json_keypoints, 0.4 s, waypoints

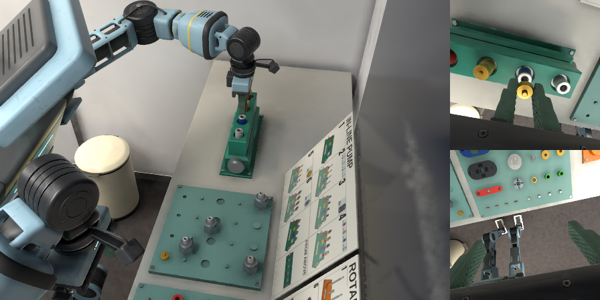R 423 -280 378, 0 0 -100, 0 -100 0, 110. L 545 447 161, 1 0 -100, 0 -100 0, 20. Base. Camera 675 -589 982, -13 71 -69, 99 17 -1
{"right": {"points": [422.5, -279.7, 497.9, 422.8, -215.1, 377.6, 422.5, -345.1, 378.1]}, "left": {"points": [544.5, 447.6, 280.5, 545.4, 427.0, 160.6, 545.4, 467.4, 160.5]}, "base": [0.0, 0.0, 0.000]}

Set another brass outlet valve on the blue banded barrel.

{"right": {"points": [422.6, -279.6, 497.9, 422.9, -215.0, 377.7, 422.6, -345.0, 378.2]}, "left": {"points": [544.9, 447.6, 259.9, 545.9, 437.0, 139.9, 545.9, 457.4, 139.8]}, "base": [0.0, 0.1, 0.000]}
